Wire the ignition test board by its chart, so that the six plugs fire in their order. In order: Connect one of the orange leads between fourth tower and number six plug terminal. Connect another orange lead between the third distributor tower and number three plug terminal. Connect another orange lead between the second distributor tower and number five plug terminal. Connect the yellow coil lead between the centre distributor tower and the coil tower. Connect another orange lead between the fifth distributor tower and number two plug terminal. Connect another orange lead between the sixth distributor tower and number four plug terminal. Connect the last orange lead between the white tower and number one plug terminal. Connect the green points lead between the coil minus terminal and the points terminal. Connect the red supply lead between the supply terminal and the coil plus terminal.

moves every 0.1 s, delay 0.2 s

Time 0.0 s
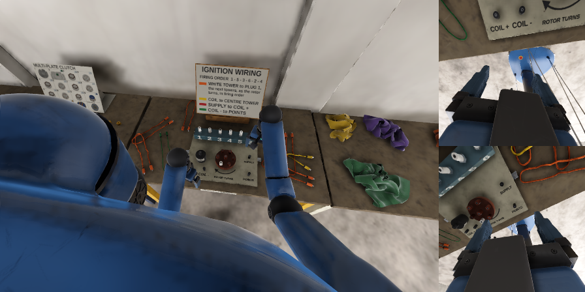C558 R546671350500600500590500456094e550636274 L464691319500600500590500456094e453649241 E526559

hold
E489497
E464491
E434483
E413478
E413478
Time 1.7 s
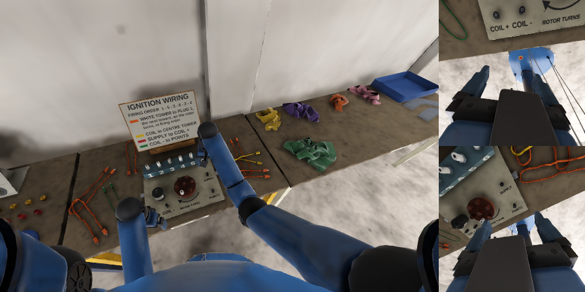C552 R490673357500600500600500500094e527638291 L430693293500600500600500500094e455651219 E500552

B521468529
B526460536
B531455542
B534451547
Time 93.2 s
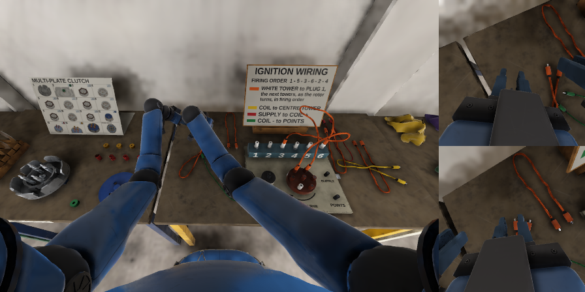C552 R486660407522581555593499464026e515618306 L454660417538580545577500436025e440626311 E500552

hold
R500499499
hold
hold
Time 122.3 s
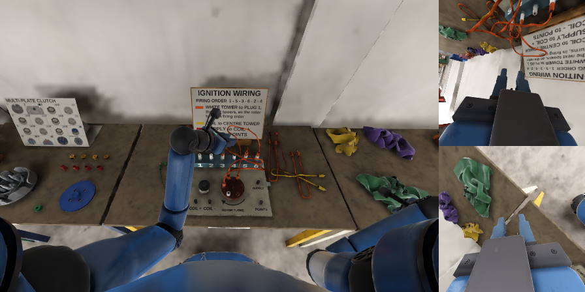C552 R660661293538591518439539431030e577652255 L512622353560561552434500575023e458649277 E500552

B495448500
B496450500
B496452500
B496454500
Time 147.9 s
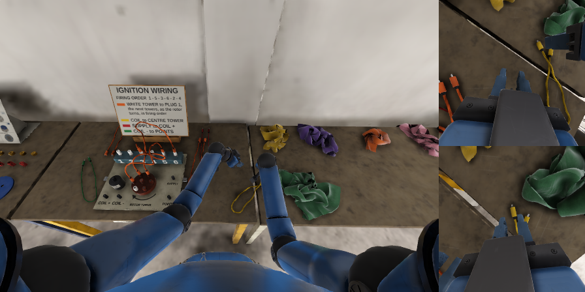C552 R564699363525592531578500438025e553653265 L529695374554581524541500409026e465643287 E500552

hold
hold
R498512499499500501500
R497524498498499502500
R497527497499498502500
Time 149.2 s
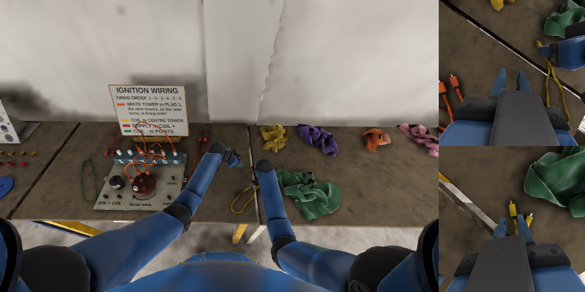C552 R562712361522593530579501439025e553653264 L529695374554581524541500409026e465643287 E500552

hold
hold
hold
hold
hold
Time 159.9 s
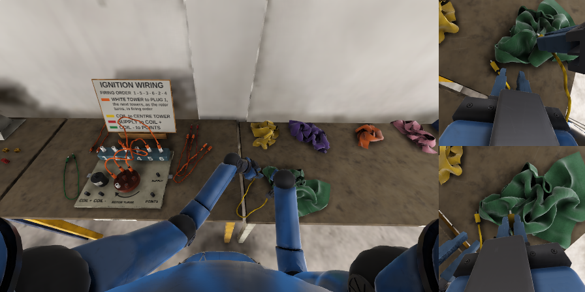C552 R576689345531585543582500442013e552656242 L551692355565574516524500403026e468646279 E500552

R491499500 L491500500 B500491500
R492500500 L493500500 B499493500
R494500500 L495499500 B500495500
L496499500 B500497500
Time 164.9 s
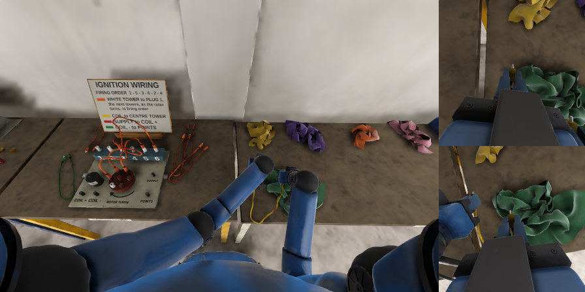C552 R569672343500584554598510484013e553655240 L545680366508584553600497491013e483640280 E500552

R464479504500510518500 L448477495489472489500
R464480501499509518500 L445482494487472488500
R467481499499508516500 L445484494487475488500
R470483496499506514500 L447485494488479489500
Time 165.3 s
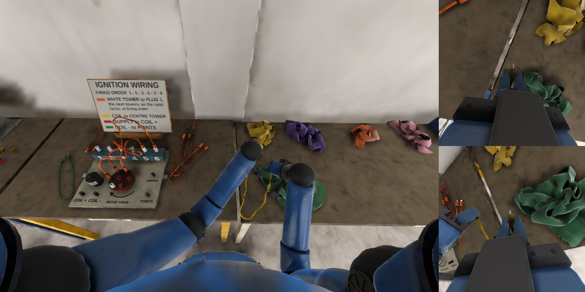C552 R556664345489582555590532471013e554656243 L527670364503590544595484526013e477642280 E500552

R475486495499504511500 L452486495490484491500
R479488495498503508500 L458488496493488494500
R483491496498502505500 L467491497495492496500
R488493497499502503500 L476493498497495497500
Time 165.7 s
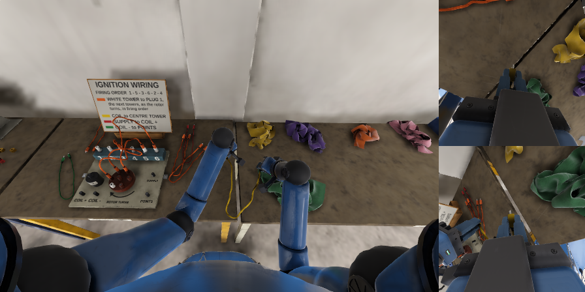C552 R543656343477580555579548462013e554656246 L503663361508595529579476556013e466645282 E500552

R494496498500501502500 L487496499
R498498499
hold
hold
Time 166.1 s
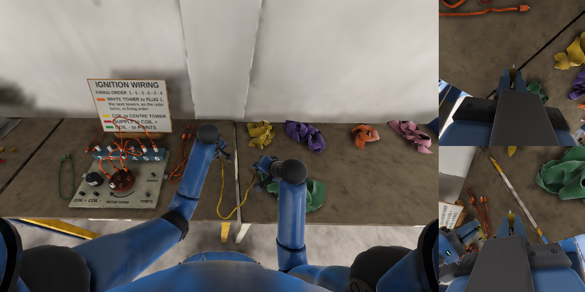C552 R539654343476580555577550461013e554656246 L496661361509596527576476560013e463646282 E500552

hold
hold
hold
R499500501
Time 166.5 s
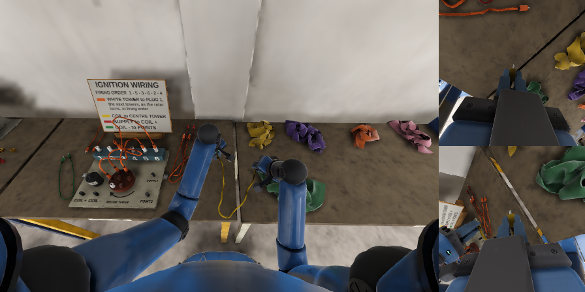C552 R539654343476580555577550461013e554656246 L496661361509596527576476560013e463646282 E500552

hold
hold
hold
B499502500
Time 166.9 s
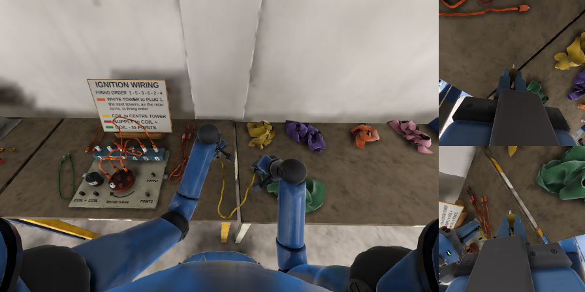C552 R539655343476580555577550461013e554656247 L496661361509596527576476560013e463646282 E500552

B497508500
B494516500
B490525500
B487533500
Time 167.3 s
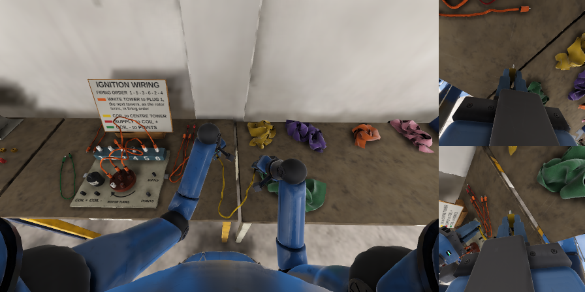C552 R538655343475580555577551461013e552655246 L496661361508596527576476560013e461646282 E500552

B485540500
B484544501
B483546501
B482547500
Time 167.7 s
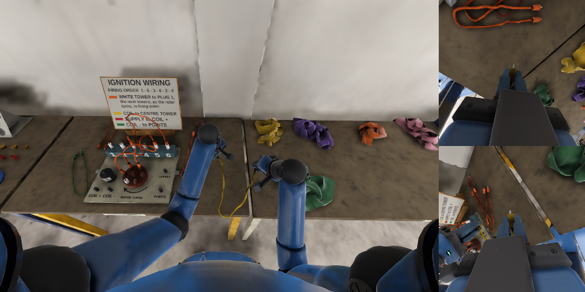C552 R539655343476580555577550461013e556656248 L496661361509596527576476560013e465646283 E500552

B482546500
L500499499 B484542500
B486537500
B488532500
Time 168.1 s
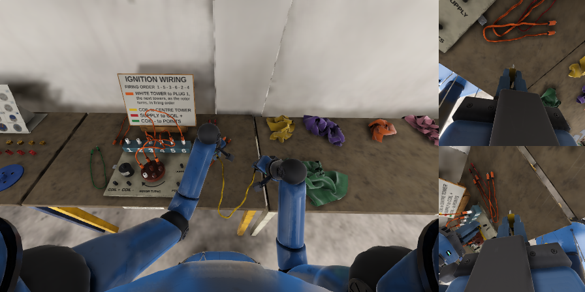C552 R539654343476580555577550461013e554656247 L497661361509596527576476560013e463646282 E500552

B491524500
B494515500
hold
hold
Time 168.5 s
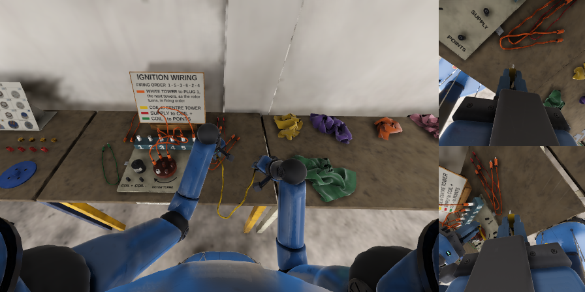C552 R539654343476580555577550461013e556656247 L497661361509596528576475560013e465646283 E500552

hold
hold
hold
hold
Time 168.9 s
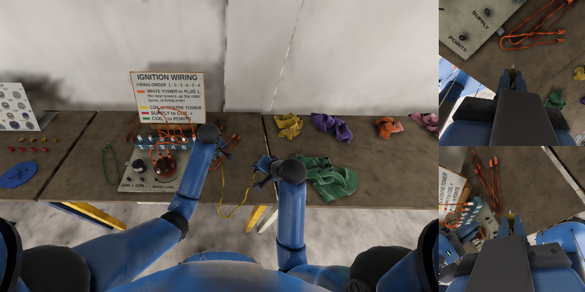C552 R538655343476580555577551461013e553656246 L496661361509596527576476560013e462646282 E500552

hold
hold
hold
R492488502499501503500 L492486501505498496500
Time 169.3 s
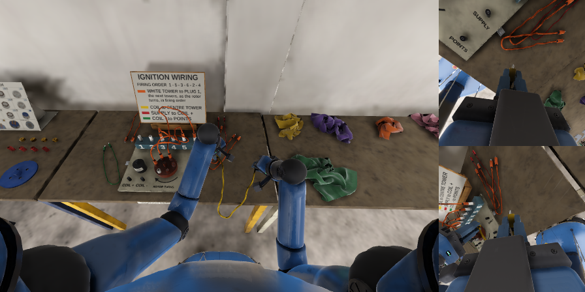C552 R539654343476580555577550461013e554656247 L496661361509596527576476560013e463646282 E500552

R482475504499502505500 L481471502509496492500
R473465505498503507500 L471461503511494489500
R468459506497504511500 L466455503512491487500
R466456508498505515500 L465451504512489484500
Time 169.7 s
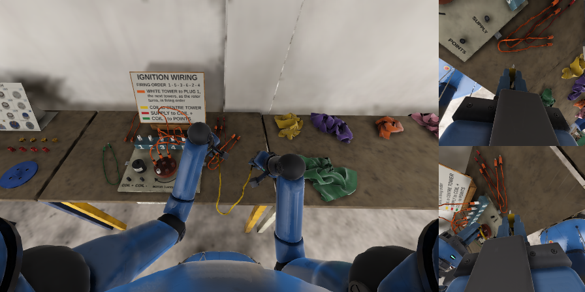C552 R533648344473579555573554458013e553655251 L491652361515592536571464560013e460647281 E500552

R465454509500506518500 L466450504511488482500
R463454509500507520500 L465450503509487480500
R461457509497507521500 L463452502506487478500
R455466509492506521500 L457459502503487476500
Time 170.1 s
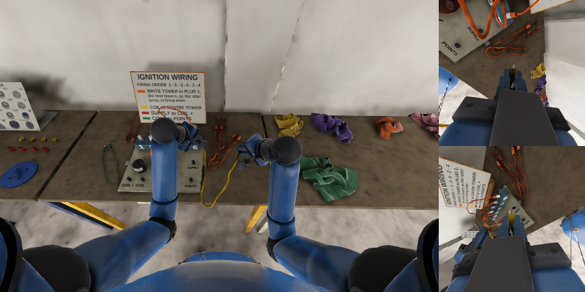C552 R519628348460572556555568452013e550652269 L476631363529578555548438562013e452648281 E500552

R450475510487506520500 L451468502499487475500
R446485510483506517500 L445480501495487476500
R444494510479506514500 L441490501492487477500
R444498510478507513500 L440496500490487479500
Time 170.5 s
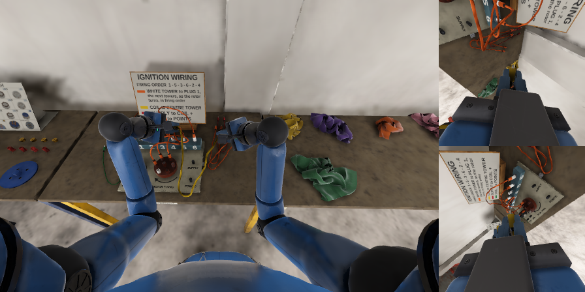C552 R495614353444566549525570434013e540644286 L452614364544563564504427568013e436645286 E500552

R445499510479508513500 L441499500489487480500
R445500511481509514500 L441499500489487480500
R445500511482510514500 L440499500490487481500
R445500512482510513500 L440499500490487483500
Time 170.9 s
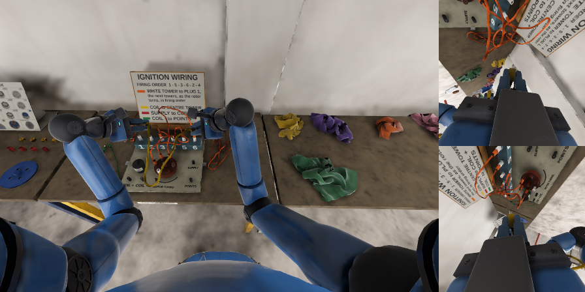C552 R470613358435568534504548412013e530637294 L426613364551557564469443576013e421642285 E500552

R446503512483509512500 L440499500490488484500
R450514511484509511500 L440502500491489485500
R458528509484509510500 L442509500491490486500
R474541506485508508500 L453525500490493488500
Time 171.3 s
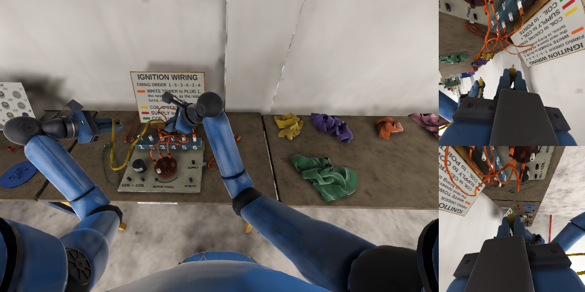C552 R447616363428564526484522404013e521631296 L399613364554554565443466575013e408637284 E500552

R489551503488507507500 L468541499489496490500
R498556501492505505500 L485553498489499492500
R502558500495503502500 L497560498490503493500
R502558500498502501500 L502562498491506495500
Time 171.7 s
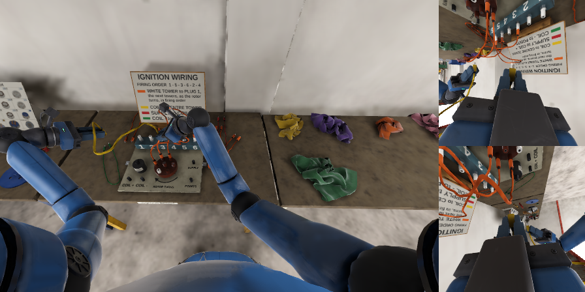C552 R439633364424561522474503403013e522634293 L384626364558554561434486574013e402634283 E500552

R501557500 L503562498493507498500
R501556499 L501561498496504500500
R499554500 L501559500
R491544502 L507550504500500500500
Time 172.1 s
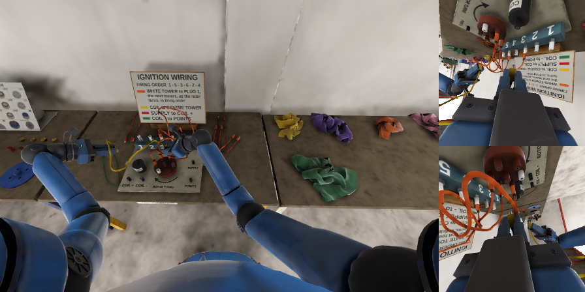C552 R438658364423560522472500404013e526640287 L384653363566556549440500580013e404636282 E500552

R483531504 L514539509
R478515506 L518522513
R479504507 L519507515
R487499504 L512500510
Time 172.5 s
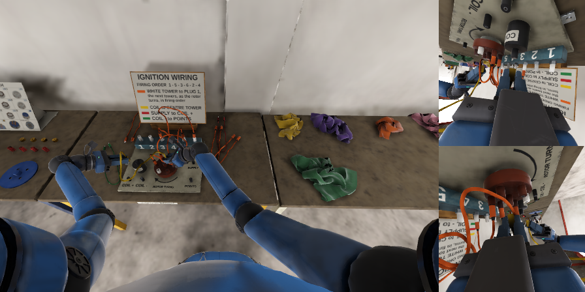C552 R432676366423560522472500404013e523638288 L389674366567556549441500581013e407638282 E500552

hold
L501498499500500500500
hold
hold
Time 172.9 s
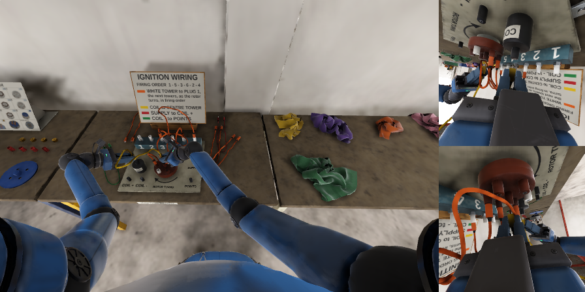C552 R429676367423560522472500404013e521636289 L392674369567556549441500581013e409638283 E500552

R499501500 L499500500
R498504500 L498502500
R498506500500500499500 L497505500
R499506500 L498505500
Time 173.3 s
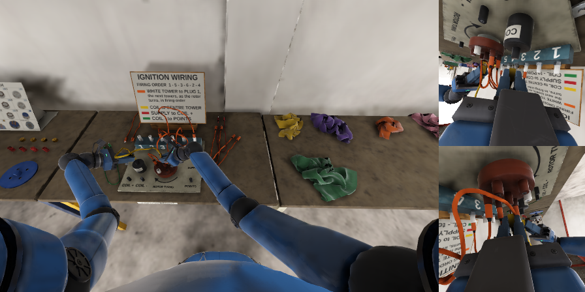C552 R428676367423560522472500404013e521636289 L392674369567556549441500581013e409639283 E500552

R500505500 L499504500
R500504500 L500504499
R500504500 L501504499
R500504500 L500504500
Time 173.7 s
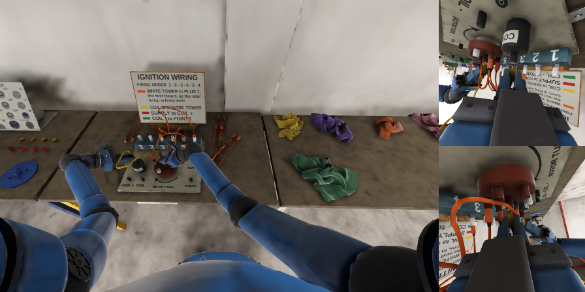C552 R428679367424561522472500404013e520636290 L392677369567556549441500581013e408638283 E500552

R500505500 L500504500
R500505501 L499504500
R500505501 L499504500
R499505501 L499504500
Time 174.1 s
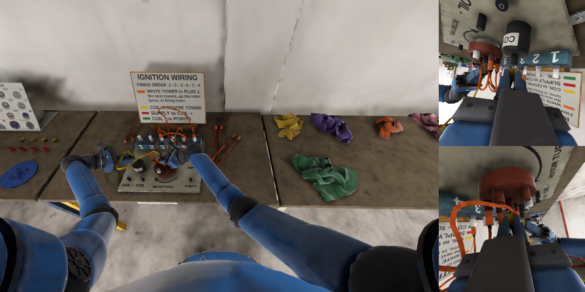C552 R428680367424561522472500404013e520636290 L392678369567556549441500581013e408638284 E500552

hold
hold
R500507501 L499506500
R500510501 L499509500
R499511501 L499510500
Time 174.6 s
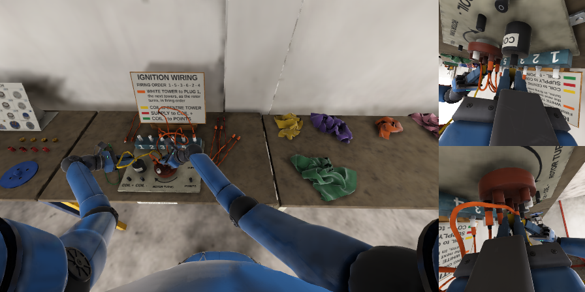C552 R428680367423560522472500404013e519635291 L391678369567556549441499581013e408638284 E500552

R499512501 L499511500
R499513501 L499513501
R499515501 L499514501
hold
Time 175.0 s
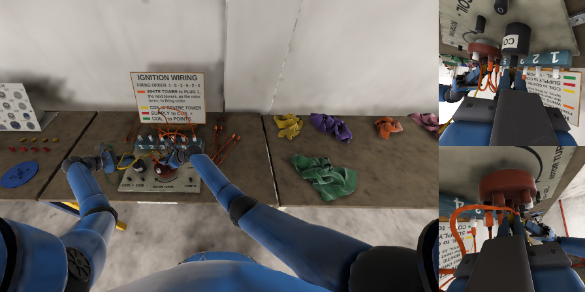C552 R427681368423559523472501404013e519635292 L391679370567555550441499581013e407638285 E500552

hold
R499505501 L499504500
R499500501 L499499500
R499498501 L499498500
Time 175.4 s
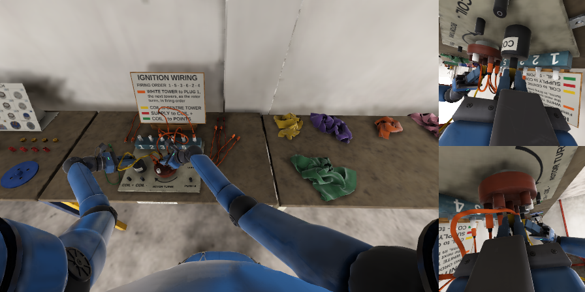C552 R427681368423559523472500404013e519635292 L391680370567555550441499581013e407638285 E500552

hold
hold
R500499501501500501512 L499499500500500501512
R500501501 L499501500500500500500
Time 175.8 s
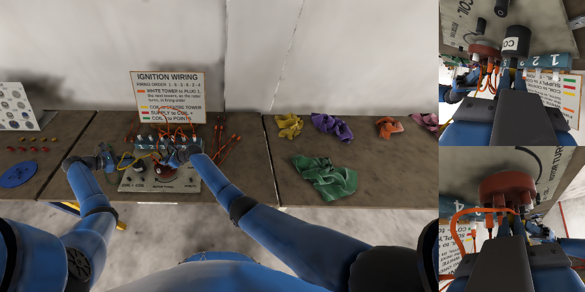C552 R428681367424562521473500404013e520635290 L392680369567556548441501581013e408638283 E500552

hold
hold
hold
hold
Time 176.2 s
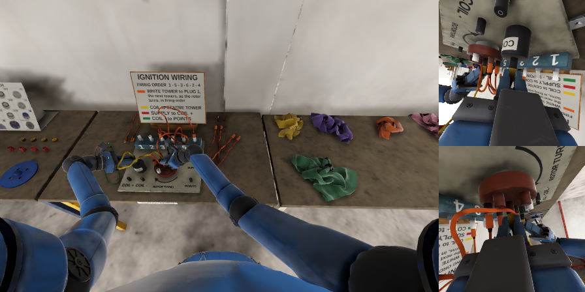C552 R428681367424561522473500404013e520635291 L392680369567556549441500581019e408638284 E500552

hold
hold
hold
hold
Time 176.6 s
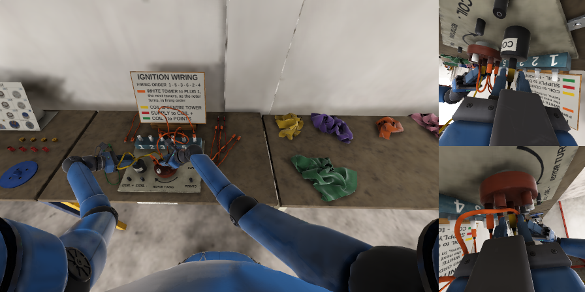C552 R428681367424561522473500404025e520635290 L392680369567557549441500581025e408638283 E500552

hold
hold
hold
R508492497 L490489492
R517483494 L479478484
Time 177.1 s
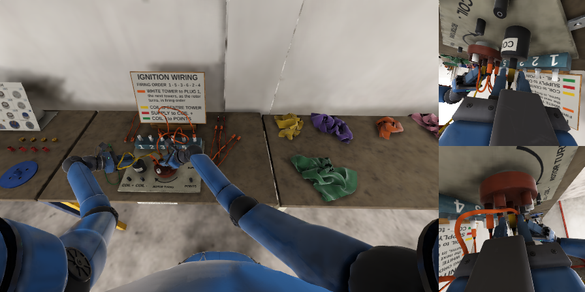C552 R428681367424561522473500404025e520635290 L392680369567557549441500581025e408638283 E500552

R524478492500500499500 L473467480
R528475489501499499500 L473459480501500500500
R530473486504498497500 L479451485501498501500
R529471482507496494500 L487446492502496501500
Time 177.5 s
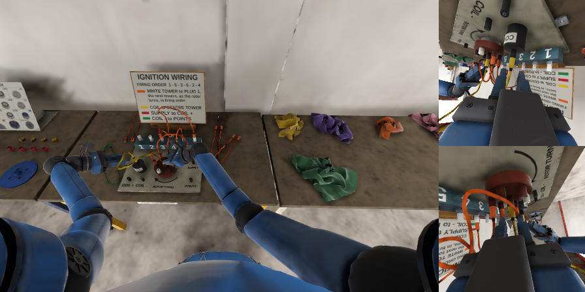C552 R438672364424561522473501404025e527642284 L381667361566556549440500580025e403636281 E500552

R527469479509494491500 L494443498504494501500
R525469477510493490500 L497441501506493502500
R523470474511492489500 L499440502510496506500
R523471473512492487500 L501441503513500509500
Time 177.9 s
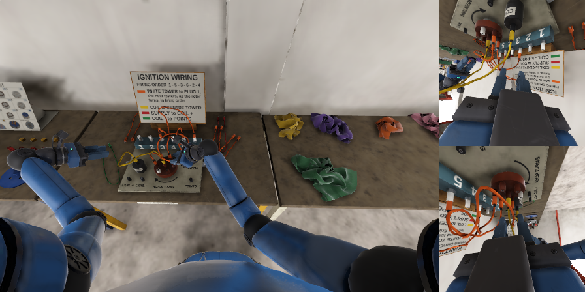C552 R449661356429566525480514403025e531646279 L377645359561556556435495576025e402636279 E500552

R527473475512492486500 L509444506514504512500
R532477478512491485500 L519449510515507515500
R539483485513490483500 L535464516514512517500
R545489490512490482500 L548481521512516518500
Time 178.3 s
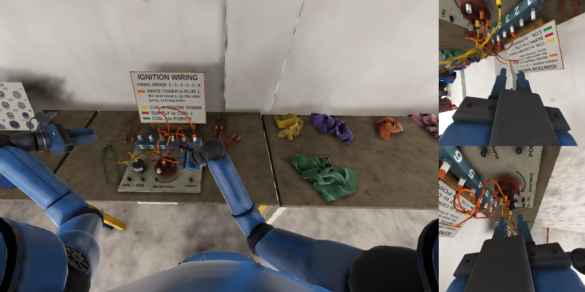C552 R462648344441575530498536407025e535649273 L381617362553553567441466573025e400634282 E500552

R549495495511491482500 L553493524511518520500
R550498499511491481500 L554499524512519522500
R550500501511491480500 L554501523512521522500
R550501502511491480500 L553501522512522522500
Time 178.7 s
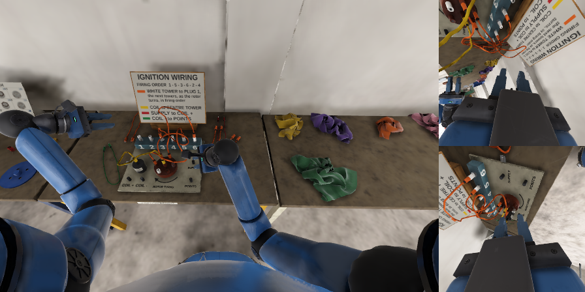C552 R480645341455582536519549415025e537650270 L400612370553557563470442576025e406634288 E500552

R549503505511491480500 L552501522513522522500
R548504511510492480500 L553501522514522522500
R543508521506493479500 L553500523517520521500
R537512529503494478500 L553499524520519519500
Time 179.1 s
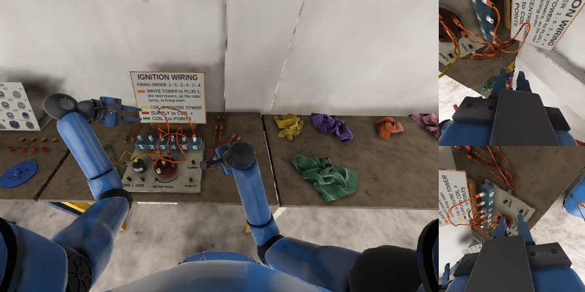C552 R501645343474585546545552428025e542652267 L423613380552563557518426565025e417634296 E500552

R528515536502495478500 L553499525521518518500
R521516540501495478500 L553499525521517517500
R517516541501495480500 L552499525521515516500
R516516542501496482500 L553498525521514515500
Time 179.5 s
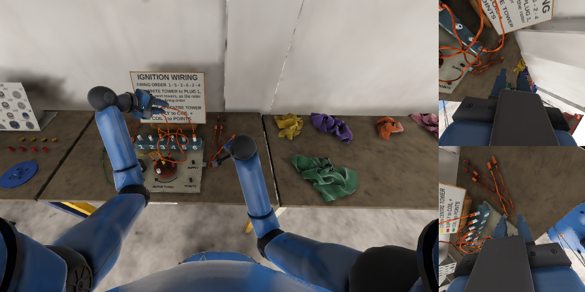C552 R515651356497588548566538435025e542651271 L447613391551561561555423531025e430634301 E500552

R516515542501497483500 L554498524520513513500
R516515541500497484500 L554498524519512512500
R515515540499497486500 L552503524517511511500
R514514538499498488500 L549510523515509509500
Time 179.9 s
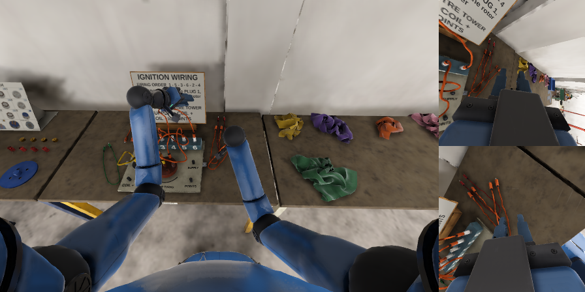C552 R524659377520585548578516439025e538646283 L474612403552551568576436490025e445635303 E500552

R511512533500499490500 L535523516510506506500
R509510528500499492500 L520533509506503503500
R507508523500499494500 L508533504503501501500
R505506517500499496500 L501527500
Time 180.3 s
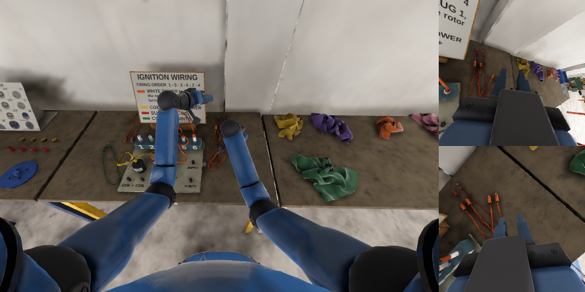C552 R528664390531582548580504440025e536641289 L489620410554546570580446473025e451635302 E500552

R503503509 L499515499
R501500503500500500500 L499505499
hold
hold
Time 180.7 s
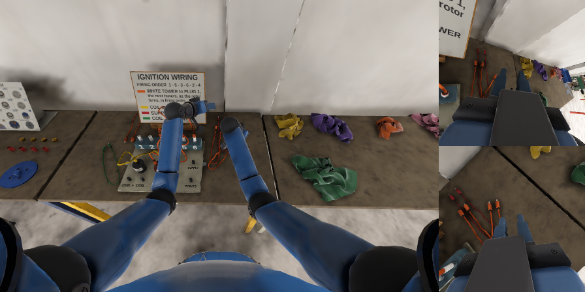C552 R531667396535581547581500441025e536638295 L491629411554545571580447472025e452638298 E500552

hold
B503500500
B509500500
B515500500
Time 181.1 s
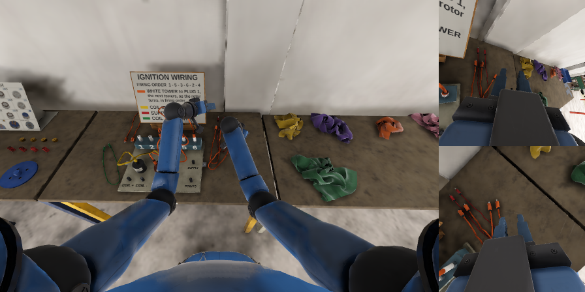C552 R531666396535581547581500441025e536638296 L491629411554545571580447472025e451638298 E500552

L500502503500500500500 B520500500
B524500500
B527500500
B529499500
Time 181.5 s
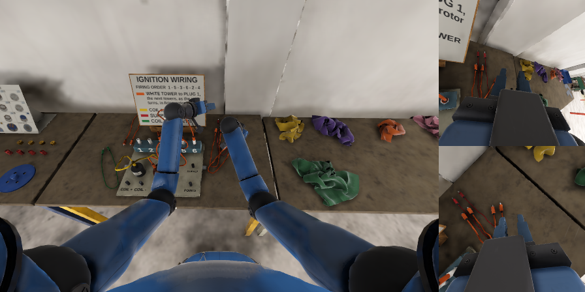C552 R531666397535581547581500441025e536638294 L491629411554545571580447472025e451638297 E500552

B529499500
B528500500
B526500500
B523500500
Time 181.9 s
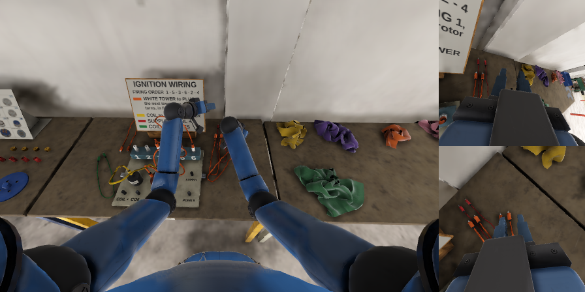C552 R531667396535581547581500441025e536638295 L491629411554545571580447472025e451638298 E500552

B519500500
B513500499
B507499499
hold
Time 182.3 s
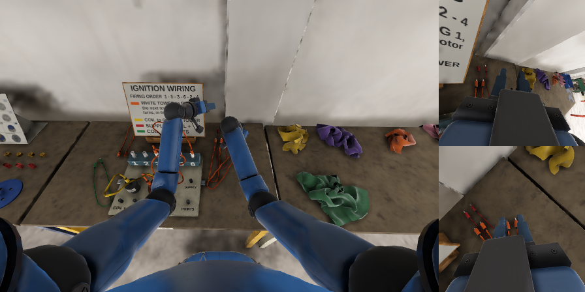C552 R531667396535581547581500441025e536638294 L491630411554545571580447472025e452638296 E500552

hold
hold
hold
hold
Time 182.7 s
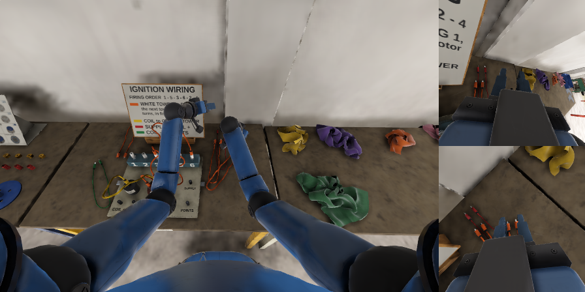C552 R531667396535581547581500441025e536638296 L491629411554545571580447472025e451638298 E500552

hold
hold
hold
hold
